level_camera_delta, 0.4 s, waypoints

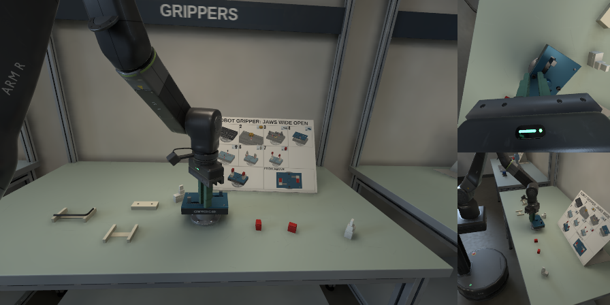R -56 319 513, 0 100 0, -61 0 79, 16. Base. Camera 396, 1 32 95, 100 -4 0

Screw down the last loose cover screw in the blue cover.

R500500500500399500500 B500500500
